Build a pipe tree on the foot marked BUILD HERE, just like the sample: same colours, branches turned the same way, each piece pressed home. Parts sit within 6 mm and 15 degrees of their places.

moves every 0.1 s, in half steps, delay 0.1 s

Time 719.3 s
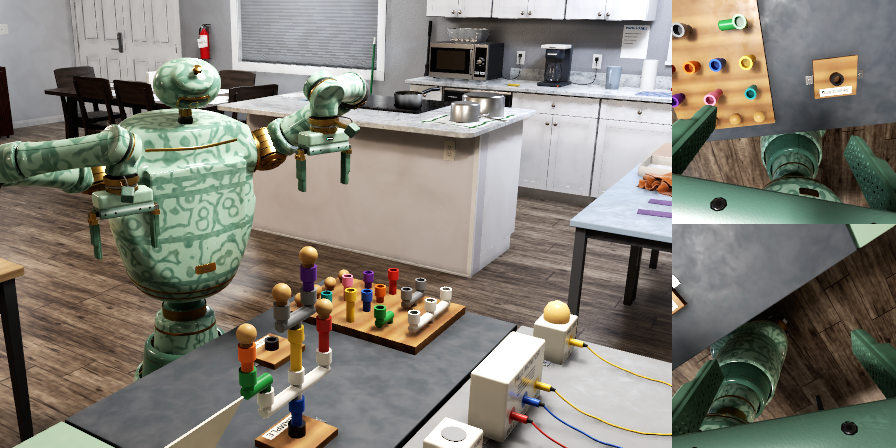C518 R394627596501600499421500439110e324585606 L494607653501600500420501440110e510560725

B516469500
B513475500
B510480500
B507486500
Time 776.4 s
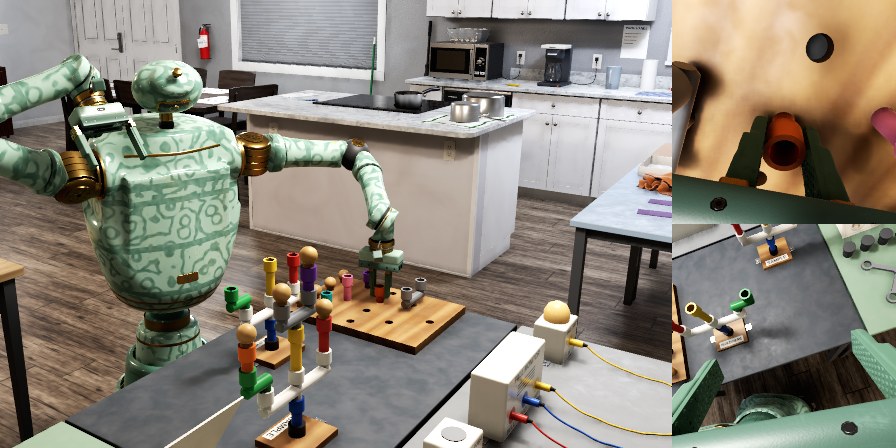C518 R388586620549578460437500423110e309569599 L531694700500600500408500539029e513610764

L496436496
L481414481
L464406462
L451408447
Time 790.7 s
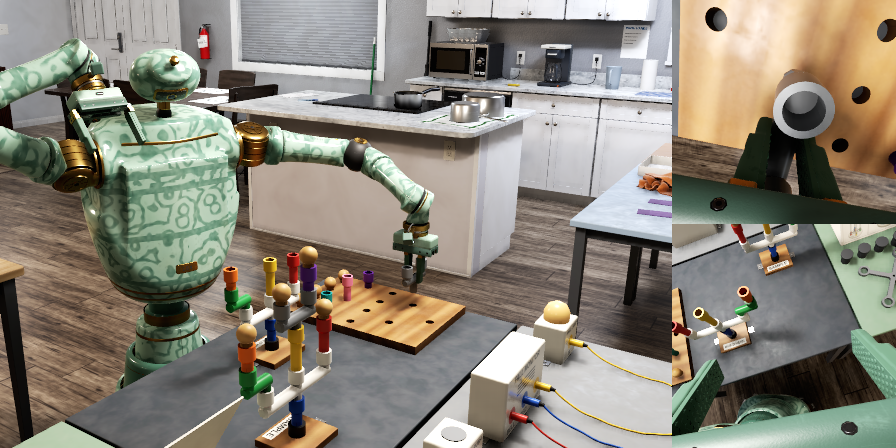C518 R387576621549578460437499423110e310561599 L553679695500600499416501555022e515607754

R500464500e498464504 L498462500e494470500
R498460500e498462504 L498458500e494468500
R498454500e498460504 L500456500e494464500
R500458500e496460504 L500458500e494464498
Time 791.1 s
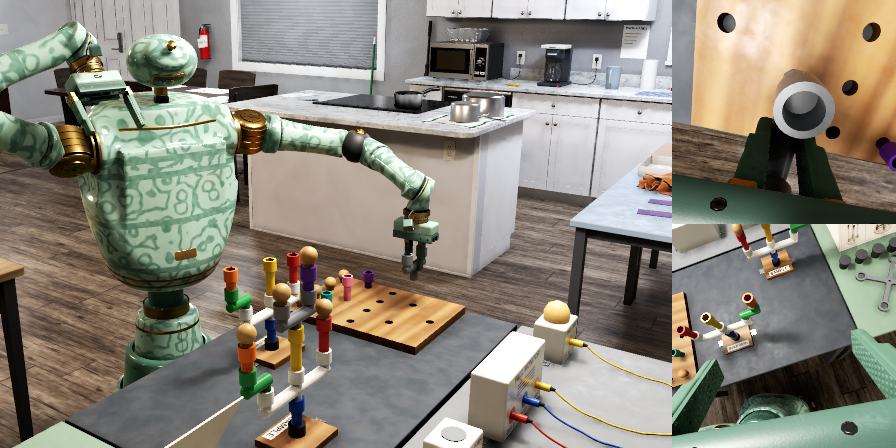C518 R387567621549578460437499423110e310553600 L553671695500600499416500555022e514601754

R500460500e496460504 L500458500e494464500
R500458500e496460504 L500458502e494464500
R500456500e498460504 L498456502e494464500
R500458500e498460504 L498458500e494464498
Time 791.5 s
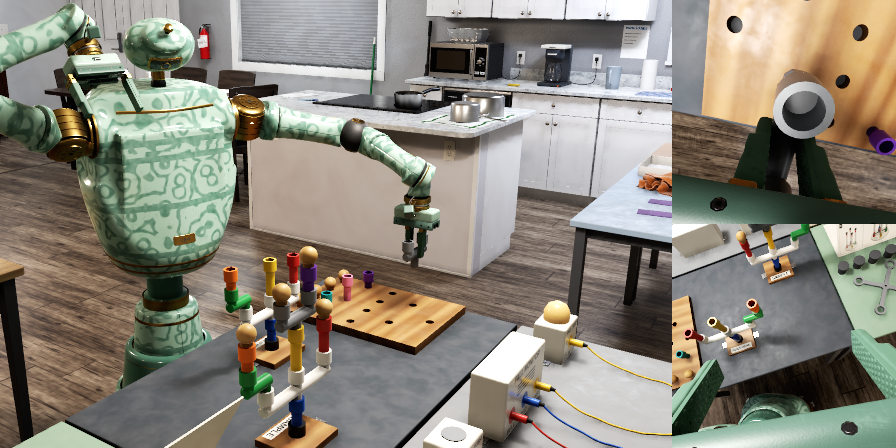C518 R387557621549578460437499423110e309543601 L553661695500600499416500555022e513591754

R498456500e498458504 L500456500e494464498
R500454500e498456504 L500454500e494464498
R500454500e498456504 L500454500e494464498
R500456500e498458504 L500458502e494464498
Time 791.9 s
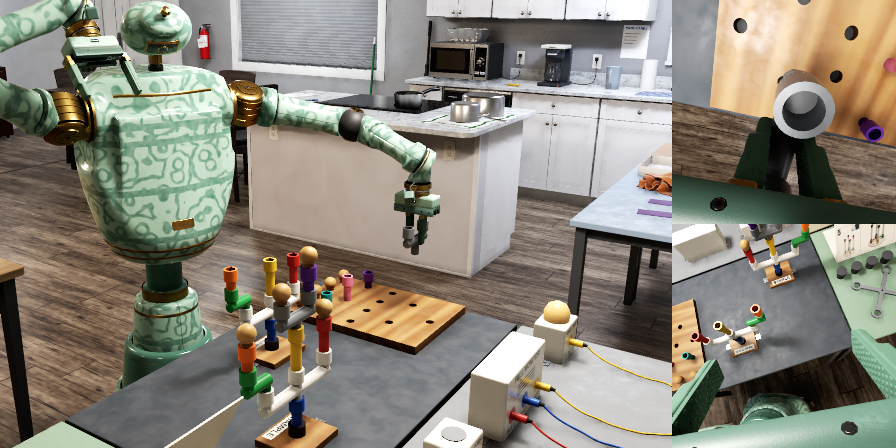C518 R387549621549578460437499423110e309536602 L553652695500600499416500555022e512585753

R500462500e498462502 L500462502e494466498
R500470500e498466500 L498470500e494472496
R500482500502502500500e498480500 L498482500e494484496
Le498498498
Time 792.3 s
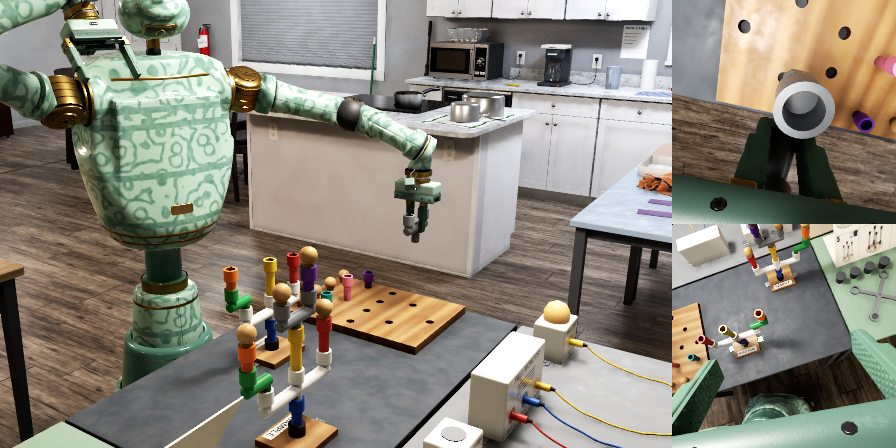C518 R388541620549577460437499423110e308528602 L553645695500600500416500555022e511579752

R500500500500500500500
R500498500
hold
L500496500
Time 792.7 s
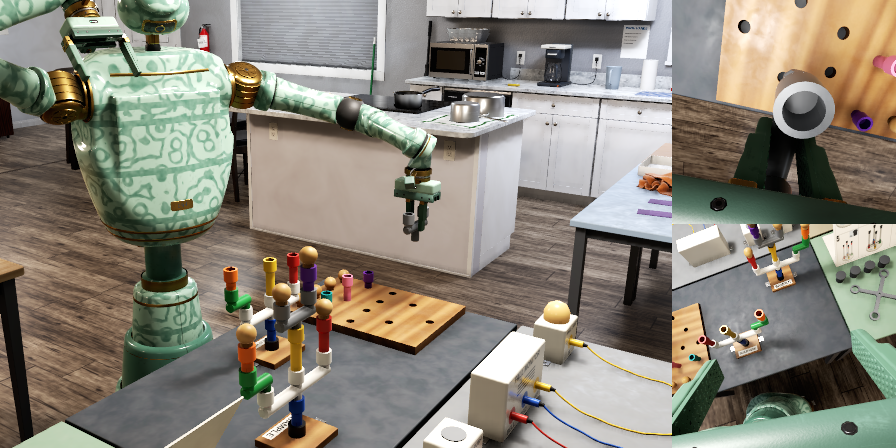C518 R388541620548578460436500423110e308527602 L553644695500600500416500555022e510578752

L492496493
L469492476
L447486458
L427482445
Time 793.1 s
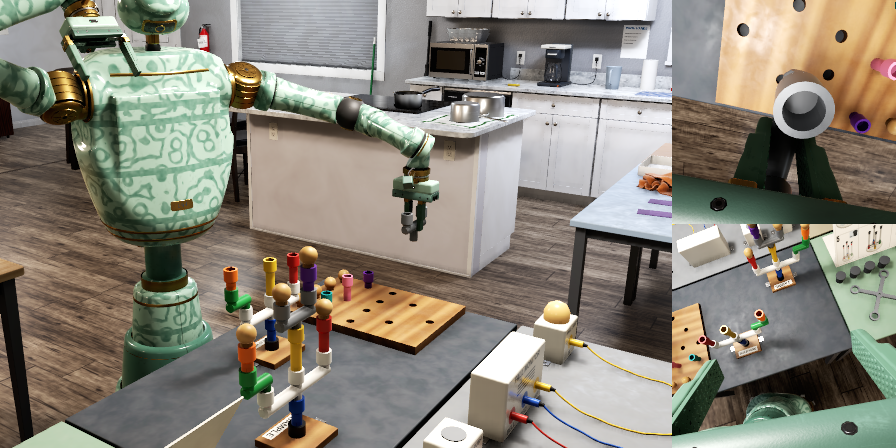C518 R388540620548578460436500423110e308527602 L551644693500600500416501555022e510578752

L416480436502500502500
L412482432
L414482432
L412482434
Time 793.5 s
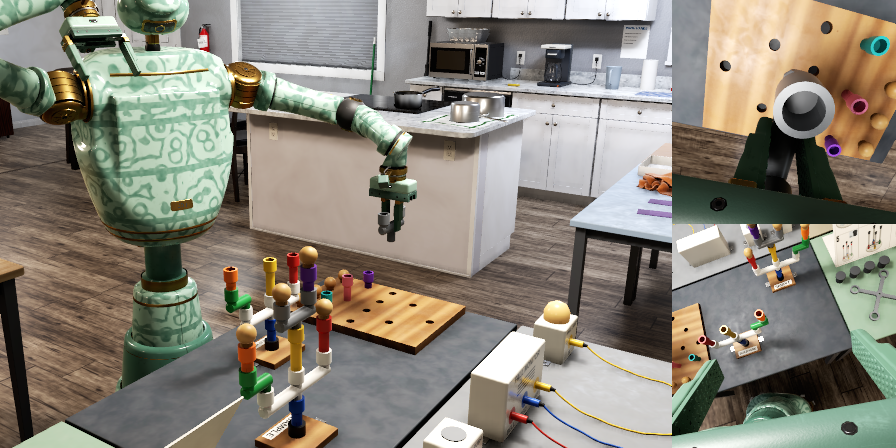C518 R388540620548578460436500423110e308527602 L535640680500600500416500555022e511579748

L412480434
L412482432
L412482432
L412484432
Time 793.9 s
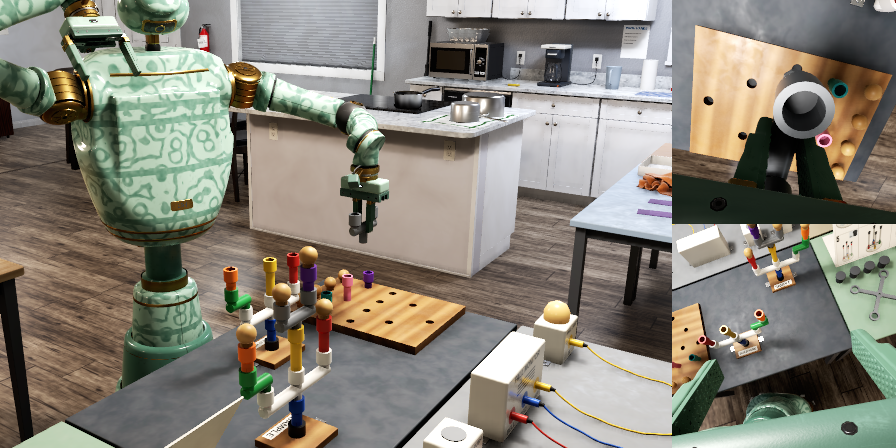C518 R388540620548578460436500423110e308527602 L517637666500600500416500555022e511580738

L412484432
L412486434
L412486434
L412486432
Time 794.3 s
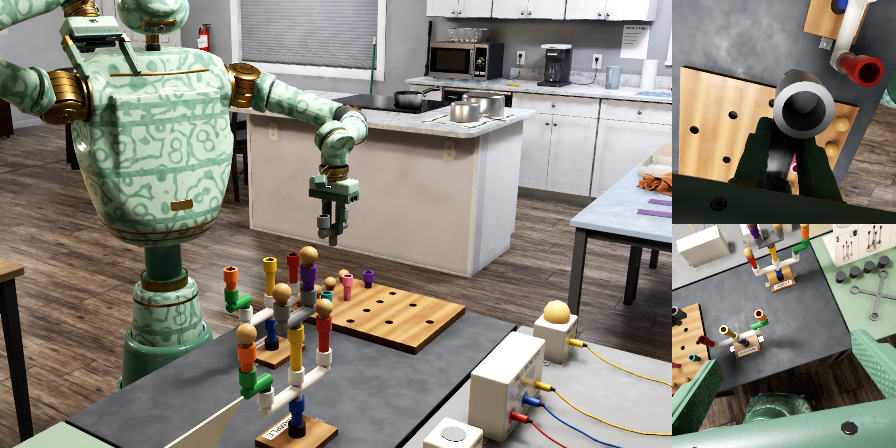C518 R388540620548578460436500423110e308527602 L498634652500600500416500555022e509580723

L412488432
L412492434
L418496439500500502500
L433506450
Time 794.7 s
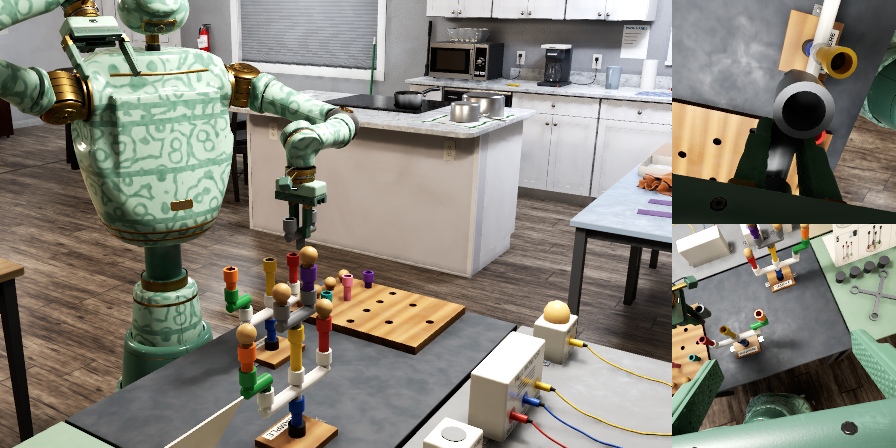C518 R388540620548578460436500423110e308527602 L480632638500600501416500554022e503580706

L454510465
L479508485
hold
L500498502
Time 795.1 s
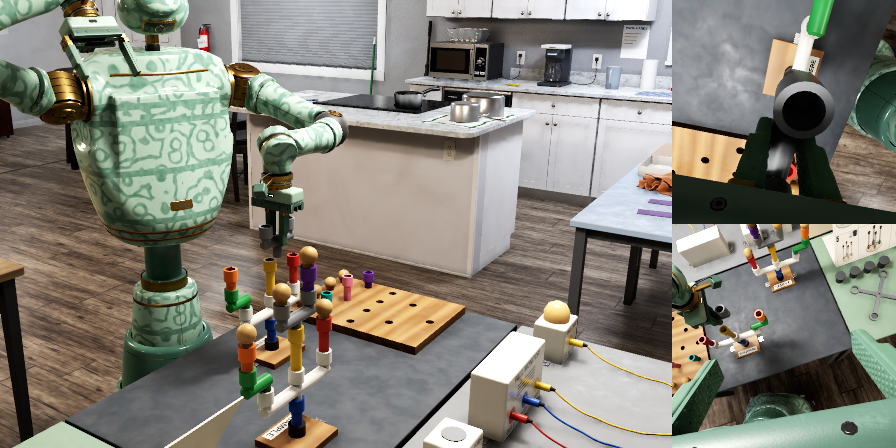C518 R387540620549578460436500423110e308527602 L470633630500600501416499554022e497580697

hold
L496498504500498500500
L485502511
L477504517500498500500
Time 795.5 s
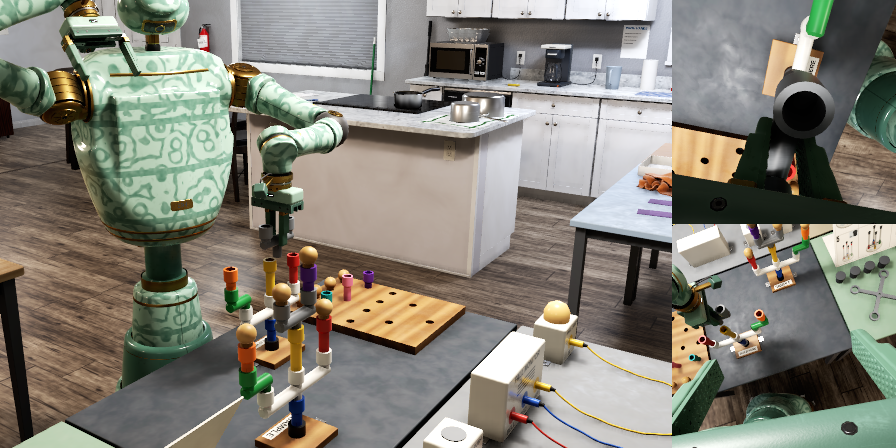C518 R388540620549578460436500423110e308527602 L470633630499600500416499554022e497580697

L477506517500498500500
L485506511
L494510506
L498512502
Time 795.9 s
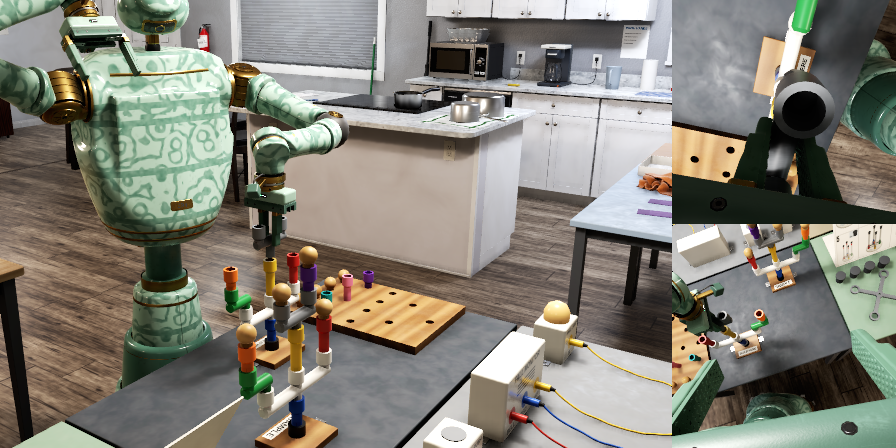C518 R388540620549578460436500423110e308527602 L466635633500600500415500553022e497581698

L500514500
L500512500
hold
hold
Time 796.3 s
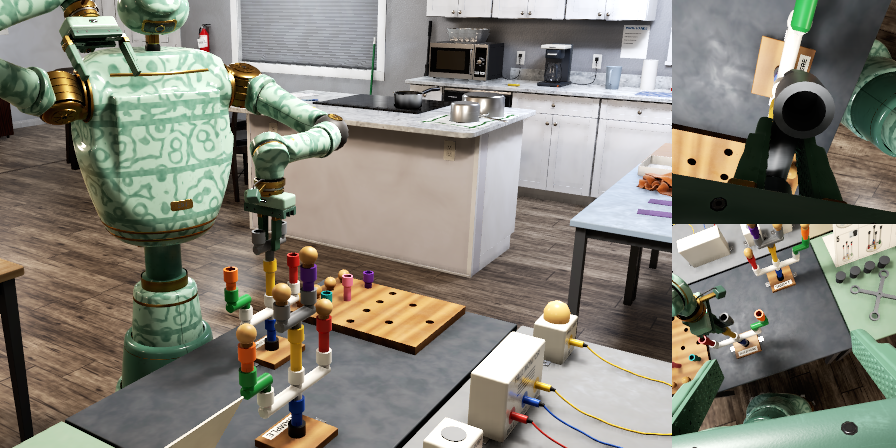C518 R388540620549578460436500423110e308527602 L465638633499600500415499553022e497583698

hold
L500508502
L500520502
L500526502
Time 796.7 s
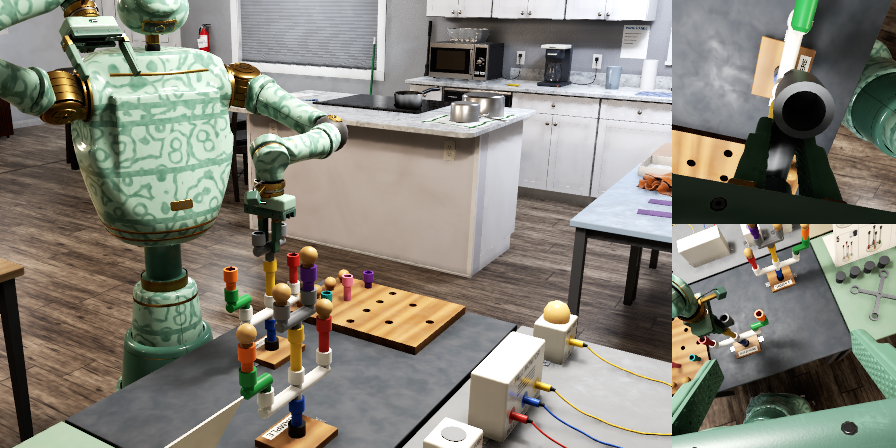C518 R388540620549578460436500423110e308527602 L465639633499600500415499553022e497583698

L498526500e492524501
L498522500
L500524502
L500526502
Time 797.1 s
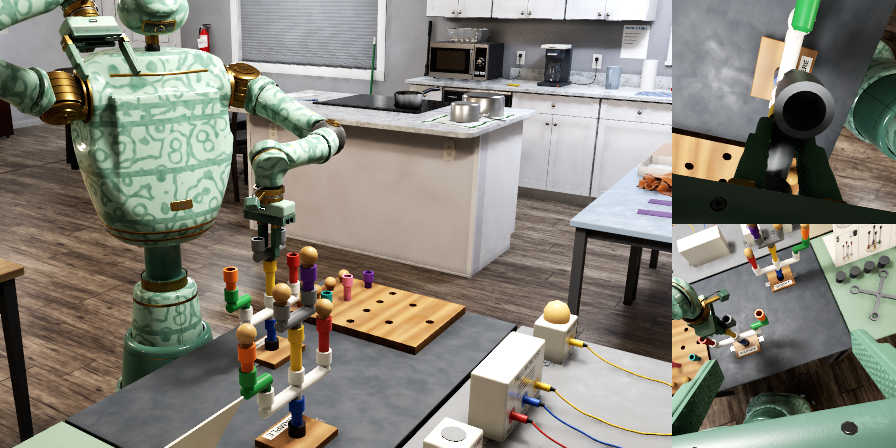C518 R387540621549578460436500423110e308527602 L465642633500600500415500553022e496586698

L500524502
L500514502
L500504502
L500500502
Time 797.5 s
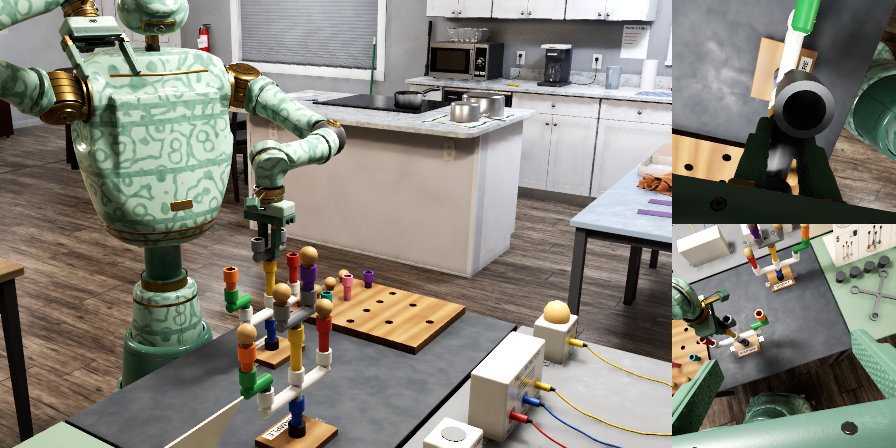C518 R387540620549578460436500423110e308527602 L465642633500600500415500553022e496586698

L500496502
hold
hold
L500496502502500500532
hold
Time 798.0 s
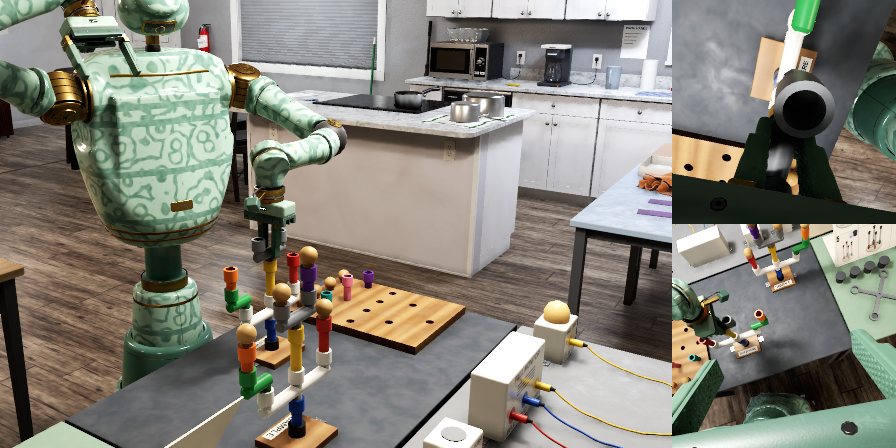C518 R388540620549578460436500423110e308527602 L465642633500600500415500553022e496586698

hold
hold
L500494500
L500468502
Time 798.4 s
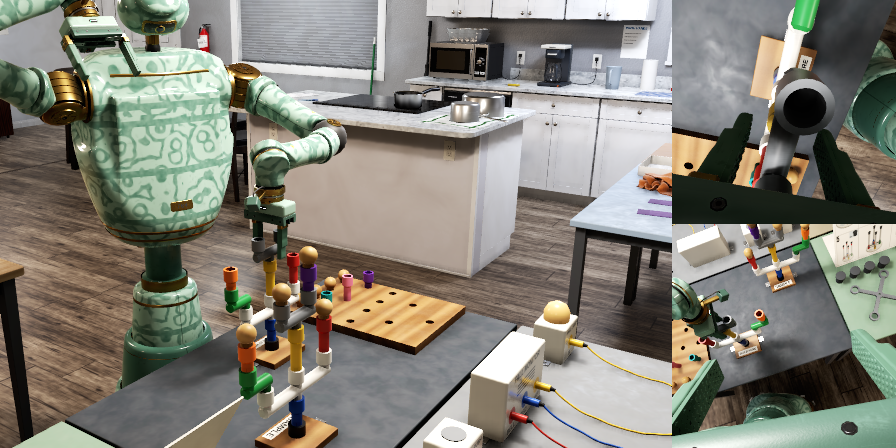C518 R388540620549578460436500423110e308527602 L465641633500600501415499553054e496586698

L502436504500498500500
L507412518
L514406537500496500500
L526426566
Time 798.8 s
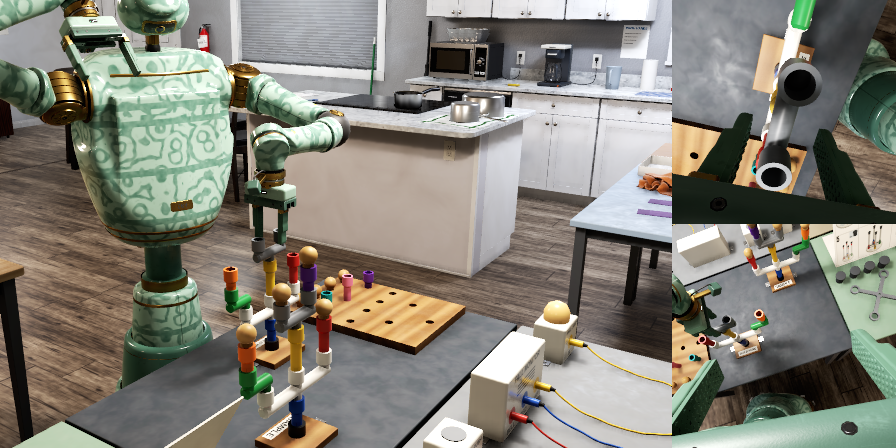C518 R388540620549578460436500423110e308527602 L466630634500600500415500552054e499578698

L536456589500496500500
L543490603
L543516607502496500500e533510604
L541536605502496500500e523524610
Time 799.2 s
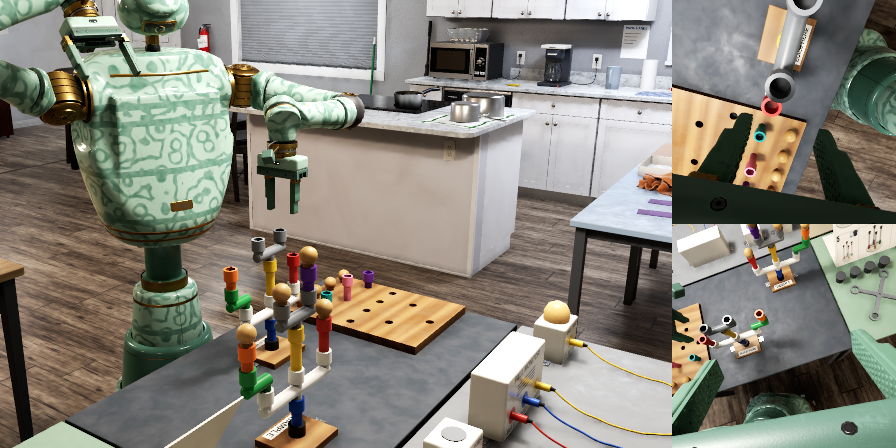C518 R388540620549578460436500423110e308527602 L473620651500600499413500550054e508571714

L540546601502496500500
L540552599502496500500
L538556597502496500500
L538560595
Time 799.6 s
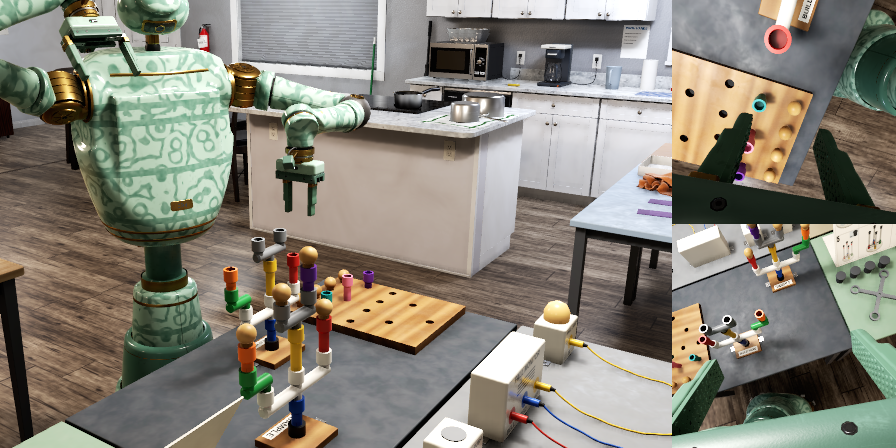C518 R388540620549578460436500423110e308527602 L481628672500600500412500547054e512575737

L536562593500496500500
L536564591500496498500
L534566588500496498500
L534568586502496500500
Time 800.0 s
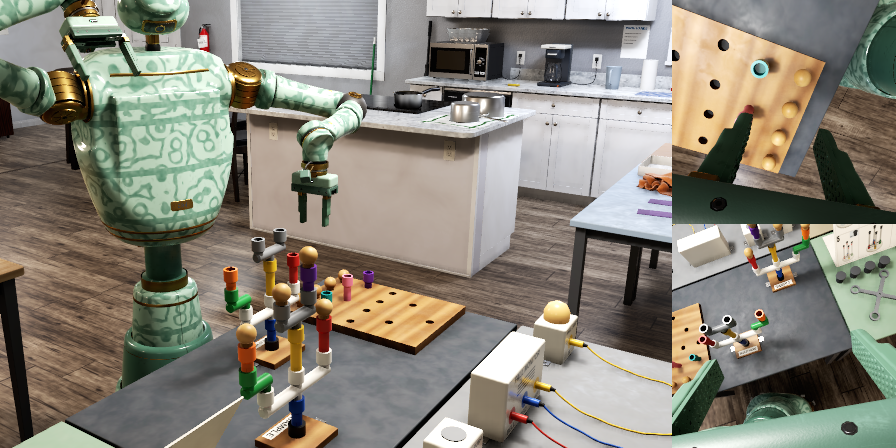C518 R388540620549578460436500423110e308527602 L488642691500600500411500545054e509576759

L534568586502496500500
L534570586500496500500
L533572584500496500500
L533574582500496498500
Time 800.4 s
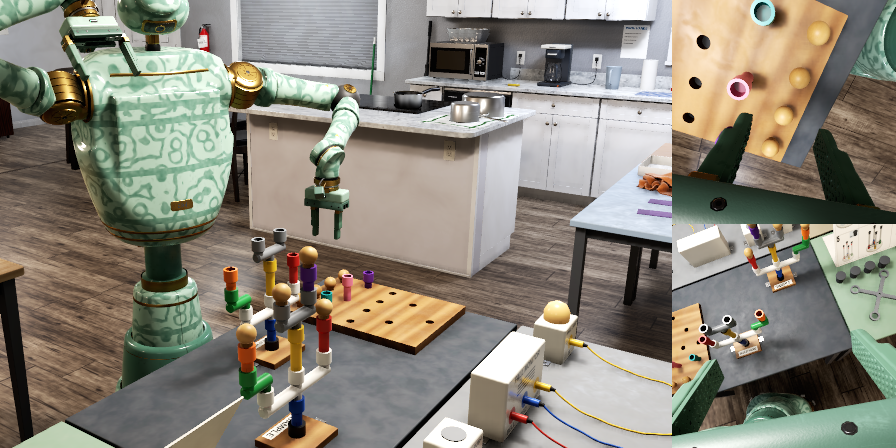C518 R388540620549578460436500423110e308527602 L496656709499600500410499543054e505571774

L533574582500496498500
L533574580500496500500
L531574578500496500500
L526566564
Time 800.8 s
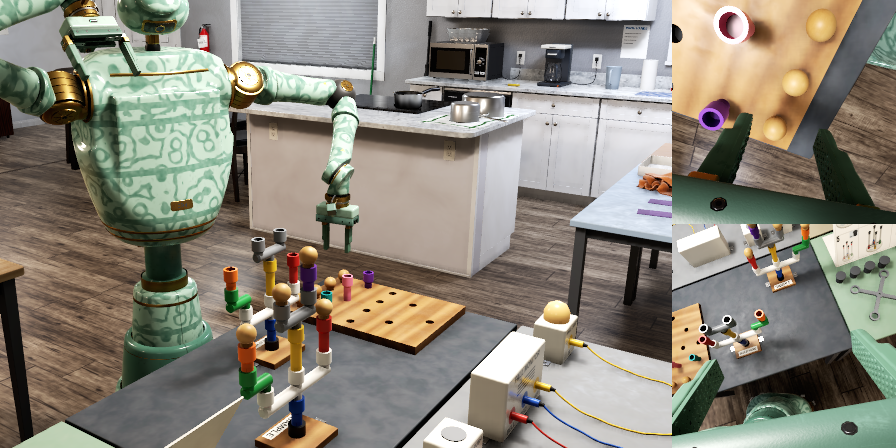C518 R388540620549578460436500423110e308527602 L502672726500600501408499540054e502569780

L519552547
L508528527500498500500
hold
L500500500
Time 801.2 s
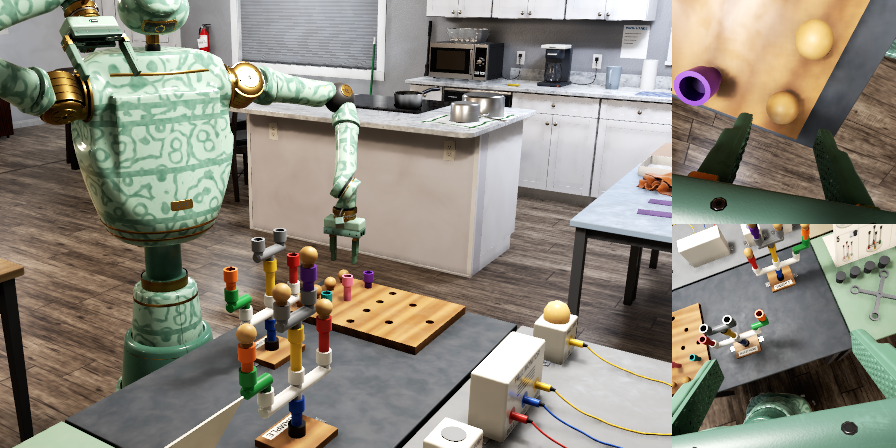C518 R388540620549578460436500423110e308527602 L507683737499600500408499539054e501571780

hold
L500504498
L500524494
L499546490
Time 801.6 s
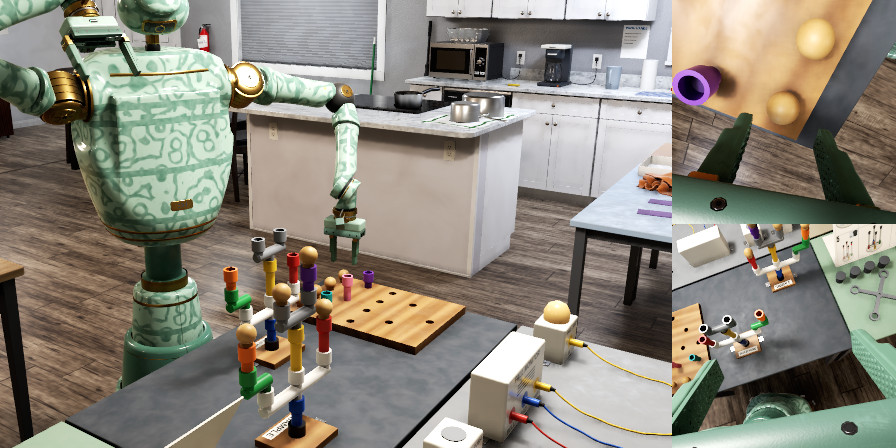C518 R388540620549578460436500423110e308527602 L507684737500600501408499539054e501571780

L497558492
L498554496
L500534500
hold
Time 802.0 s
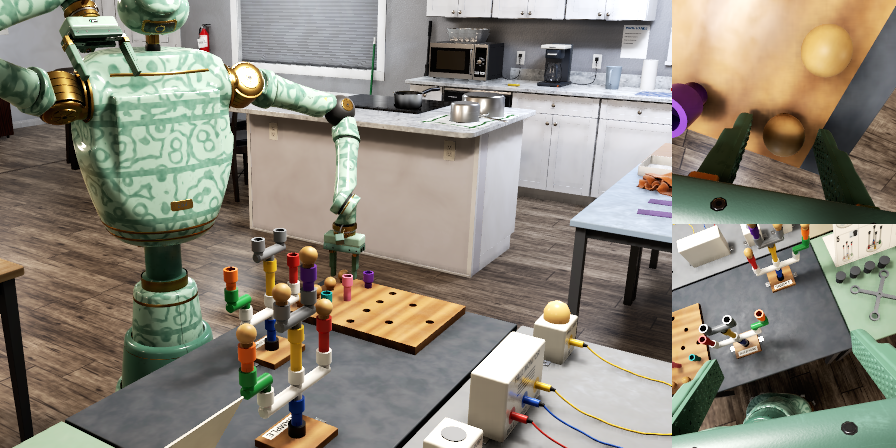C518 R388540620549578460436500423110e308527602 L507695735499600501408499539054e502580775

L500500500
L498498498500500500460
L500500498500500500460
L500500500500500500460
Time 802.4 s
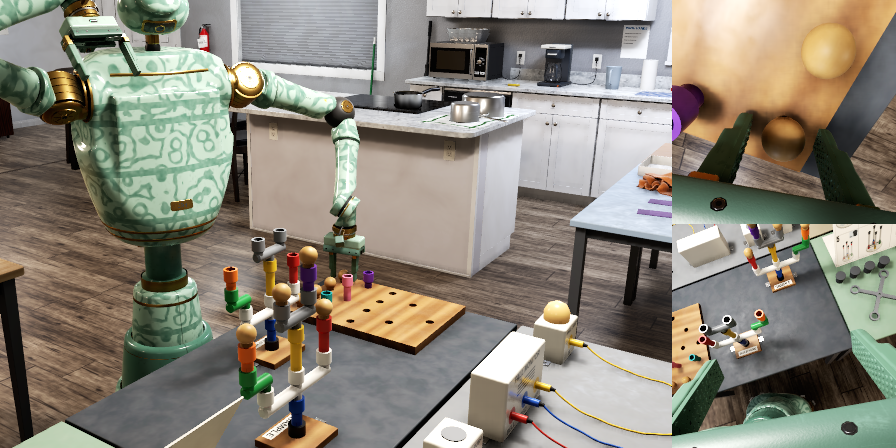C518 R388540620549578460436500423110e308527602 L506696735500600501408499539039e502581775

L500500500500500500490
L500496500498500500490
L500472500500500500490
L500442498
L493418482500500500500
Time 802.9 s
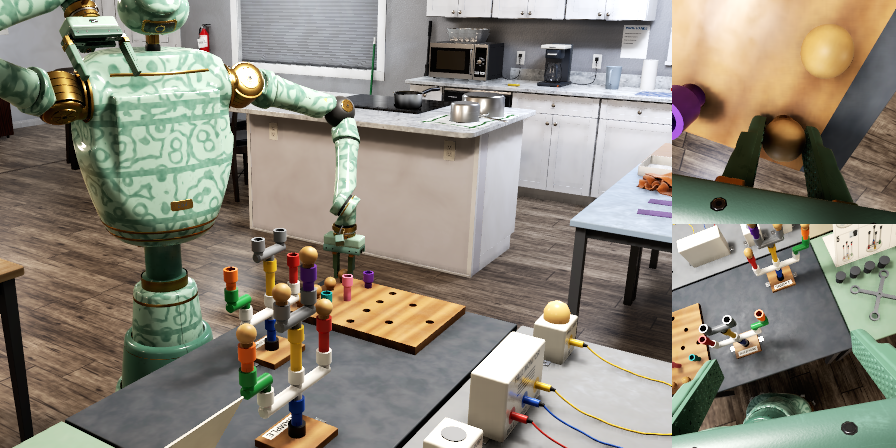C518 R388540620548578460436500423110e308527602 L507694735500600500408499539032e502580776

L488410463
L482412445
L476418432
L473426424
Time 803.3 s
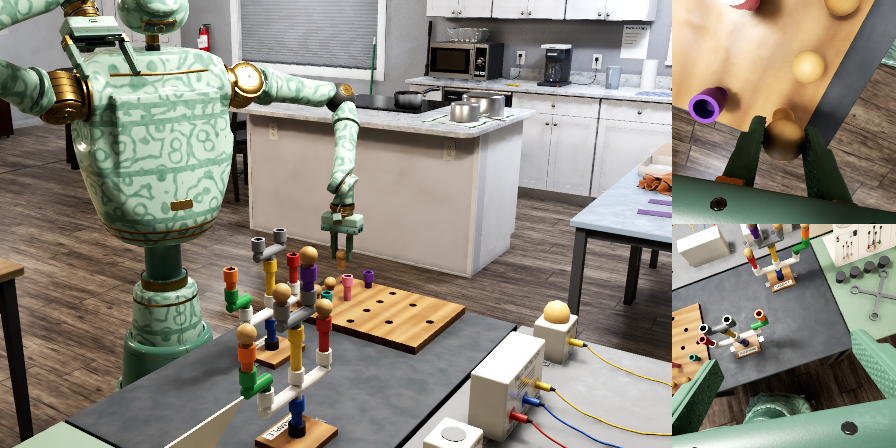C518 R388540620549578460436500423110e308527602 L504674727500600500408500539032e502570779

L471430420
L469434416
L470438414
L470442412e522524441
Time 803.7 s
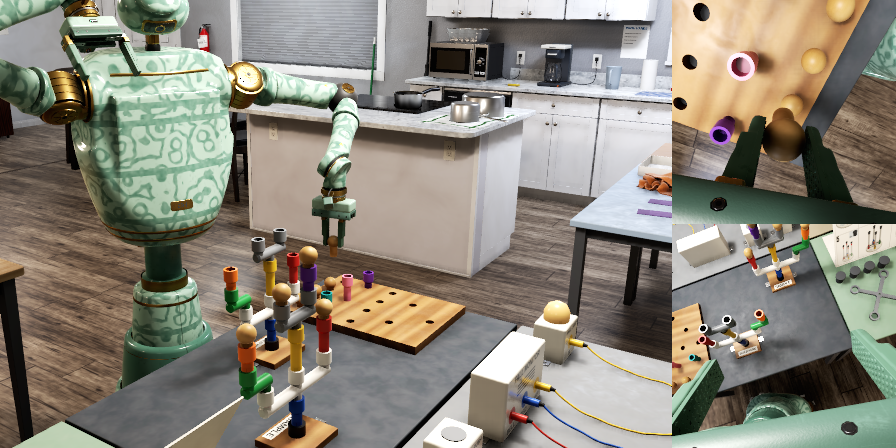C518 R388540620548578460436500423110e308527602 L498661712500600500408500539032e504572775

L468444412
L468446410
L468448410
L468452410
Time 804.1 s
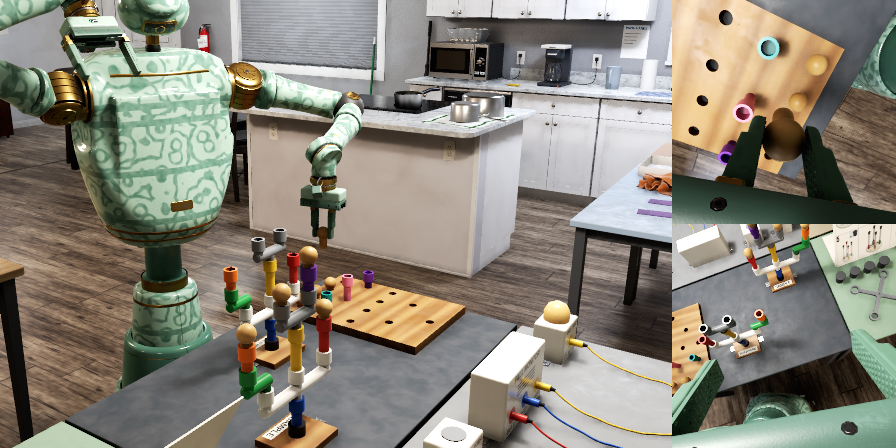C518 R388540620548578460436500423110e308527602 L492650694500600500408500539032e508577762

L466454408
L466456406
L464460405
L464466403
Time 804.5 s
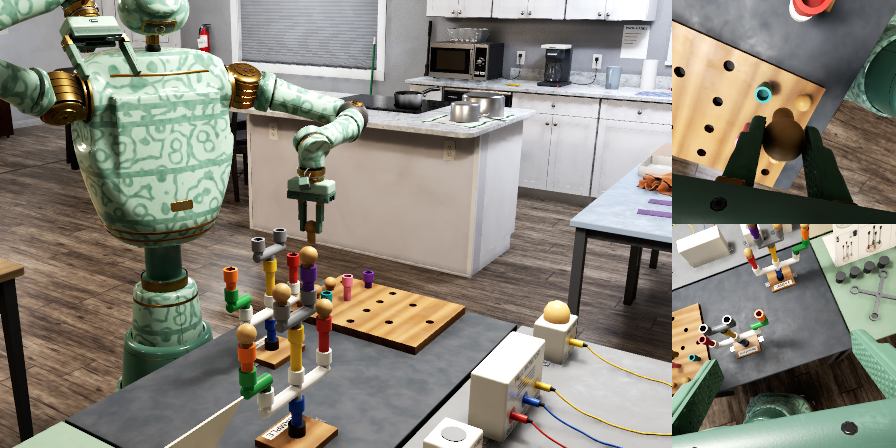C518 R388540620548578460436500423110e308527602 L485640674500600501408500539032e511580741

L466474406
L471494422
L479512447
L490514473
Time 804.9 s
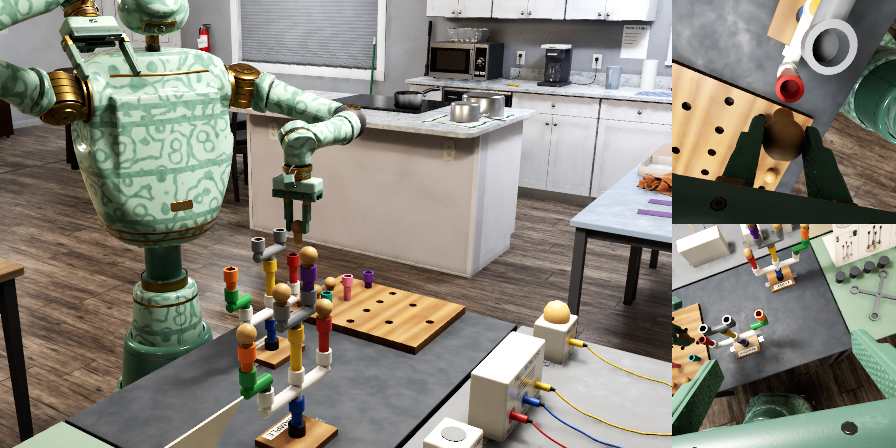C518 R388540620548578460436500423110e308527602 L479635655500600501408500539032e508580721

hold
hold
hold
hold
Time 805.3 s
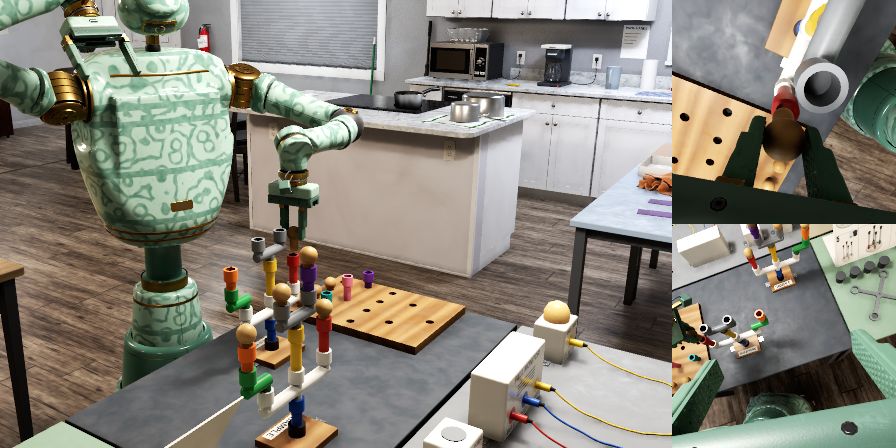C518 R388540620549578460436500423110e308527602 L477637652500600500408500539032e507581717

hold
L498506500
L496512502
L496516502
L498516500
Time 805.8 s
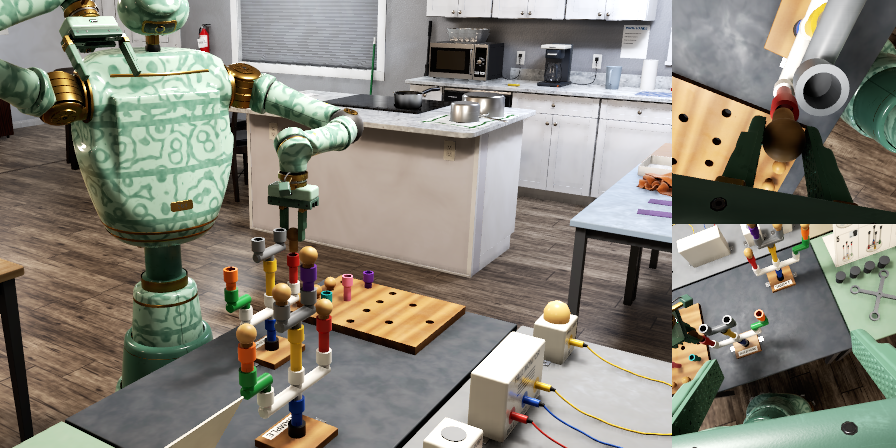C518 R388540620549578460436500423110e308527602 L477638652500600500408500539032e507582717

L500514500
L500512500
L500508500
hold
